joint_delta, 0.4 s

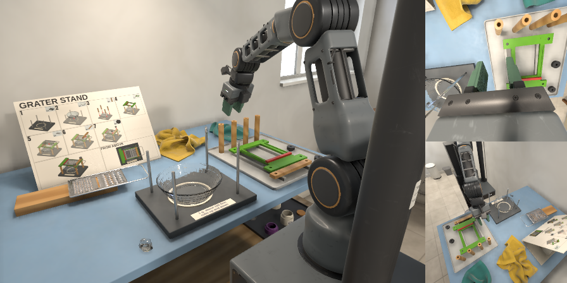R joints 17 17 96 6 43 158, 568 -137 1056, 41 -5 -91, 1 -100 6, 38. Torso joints 472. Base. Camera -163 477 1305, 76 -54 -36, -59 -81 -2

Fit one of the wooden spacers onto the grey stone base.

R518618406594441419500 B500500500
